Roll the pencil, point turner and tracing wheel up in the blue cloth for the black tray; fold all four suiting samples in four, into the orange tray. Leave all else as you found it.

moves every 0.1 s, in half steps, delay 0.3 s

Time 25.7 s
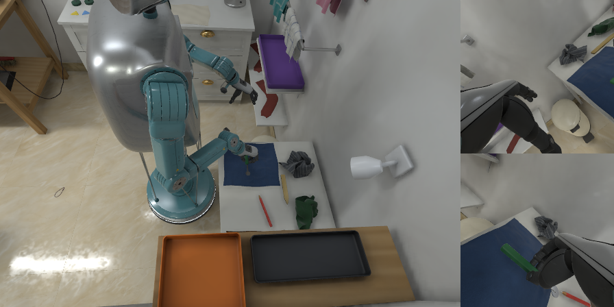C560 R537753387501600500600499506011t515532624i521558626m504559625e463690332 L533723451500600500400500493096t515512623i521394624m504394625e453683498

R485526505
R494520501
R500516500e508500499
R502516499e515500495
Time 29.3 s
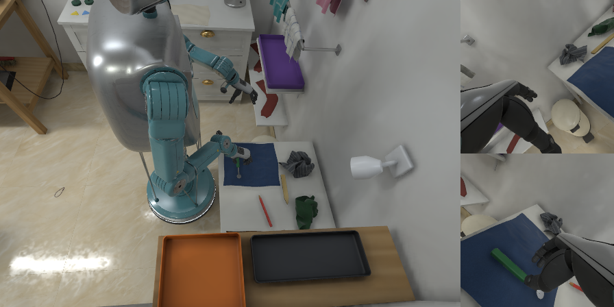C560 R535758382500600500600500510028t515525625i521568625m504568625e466688325 L533723451500600500400500493096t515512623i521394624m504394625e453683498

R545496419500488500500
R547496418500490500500
R545496419500490500500
R545496419500488500500
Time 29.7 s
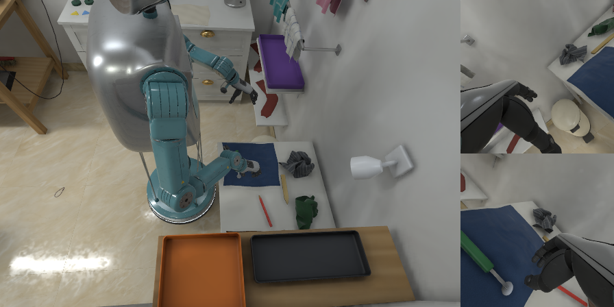C560 R545758365500600500598500518028t515525625i521568625m504568625e475682310 L533723451500600500400500493096t515512623i521394624m504394625e453683498

R542498422500490500500
R527498451500494500500
R510498483
hold
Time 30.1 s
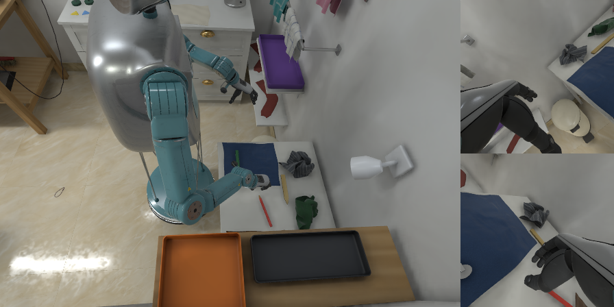C560 R554757348500600500597500526028t515525625i521568625m504568625e483673299 L533723451500600500400500493096t515512623i521394624m504394625e453683498

hold
R498502501
R498504501 L500502500
Re503492507 Le497488497
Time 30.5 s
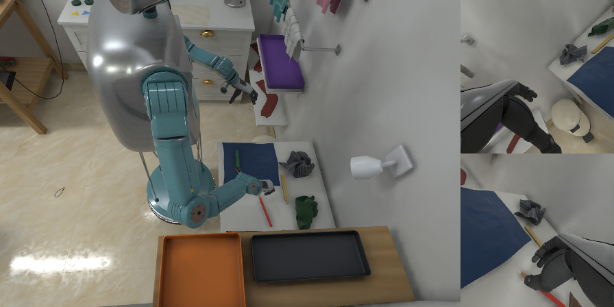C560 R555757346500600500596500527028t515525625i521568625m504568625e484672298 L533723451500600500400500493096t515512623i521394624m504394625e453683498

Re504486514 Le494478496
Re502482519 Le493470494
Re501482522 Le492468492
Re502480523 Le492466492
